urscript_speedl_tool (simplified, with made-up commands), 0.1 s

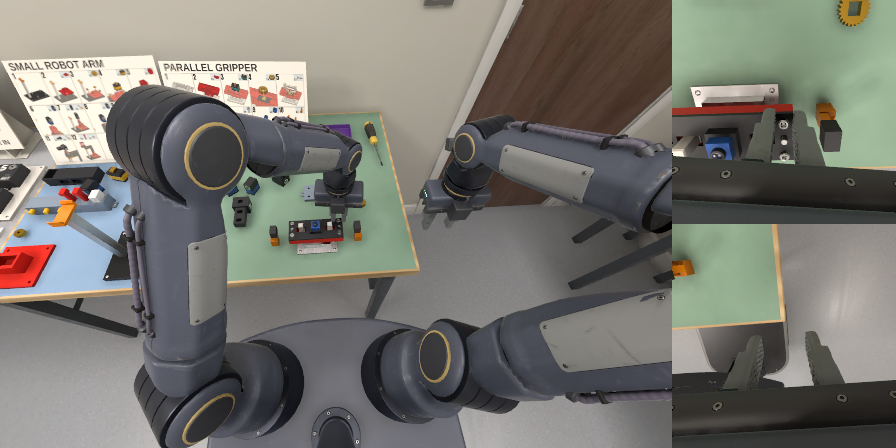R 221 499 313, 0 100 0, 100 0 8, 40. L 6 593 392, 0 100 0, 100 0 -5, 16. Base. Head -4 58. Camera 671, 0 85 53, 100 0 0

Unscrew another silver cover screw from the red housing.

right: speedl(in_tool([0.000, 0.000, 0.000, 0.00, 0.00, 0.00]), a=5)
right: rq_move(162)
left: speedl(in_tool([-0.002, 0.008, 0.000, 0.00, 0.00, 2.23]), a=5)
left: rq_move(218)
set_base([0.000, 0.000, 0.00])
set_head([0.00, 0.00])
